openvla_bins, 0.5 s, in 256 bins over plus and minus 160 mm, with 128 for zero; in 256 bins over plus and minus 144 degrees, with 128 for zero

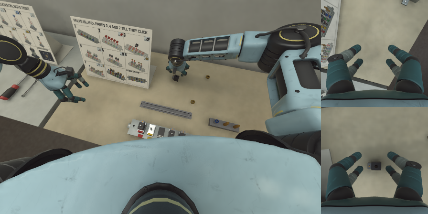R 102 -220 641, 16 0 99, 93 34 -15, 55, tips 19 -36 131, 19 36 131, -19 36 131, -19 -36 131. L -350 -64 468, 21 37 90, 7 92 -39, 58, tips 19 37 131, 19 -37 131, -19 -36 131, -19 37 131. Base. Camera 570, 0 -40 -92

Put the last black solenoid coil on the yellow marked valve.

128 131 134 128 128 128 126 128 128 128 128 128 128 128 128 128 128 128 128 128 128 128 128 128 128 133 128 128 128 128 128 128 128 128 128 128 128 128 128 128 128
